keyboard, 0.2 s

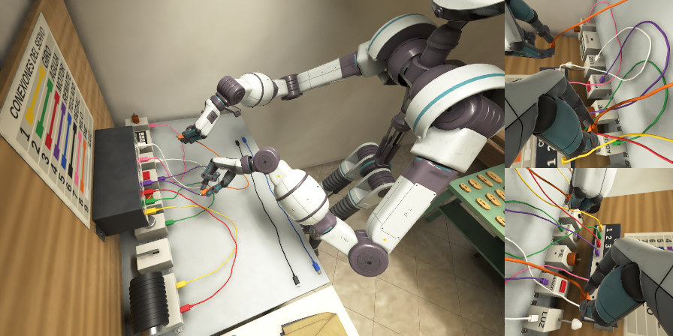R -172 644 668, -76 65 3, -6 -3 -100, 2, tips 21 43 152, 24 74 154, 9 56 79. L -64 710 477, -54 64 -54, 72 3 -69, 2, tips 20 -41 153, 24 -72 155, 9 -56 79. Base. Camera 869, 11 76 64, 99 -14 0

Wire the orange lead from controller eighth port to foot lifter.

R> a25 f1 s17 q7 x2 L> a36 f19 w18 e7 x2
